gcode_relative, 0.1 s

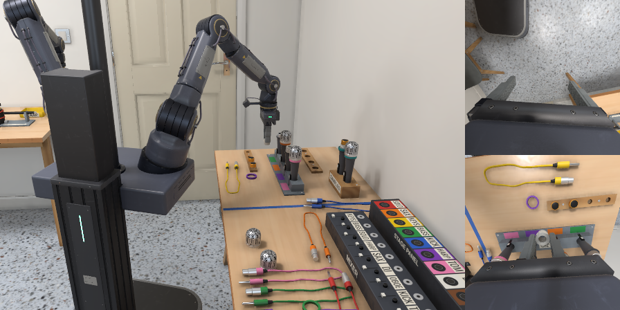R 436 -433 160, -1 0 -100, 94 33 0, 29. L 337 427 287, 0 0 -100, 0 100 0, 110. Base. Camera -1109 -692 734, 89 23 -38, 25 -97 0

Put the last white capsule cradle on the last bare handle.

T1 G91 G1 X20.2 Y-4.8 Z10.1 A0.0 B0.0 C0.0 S16.8
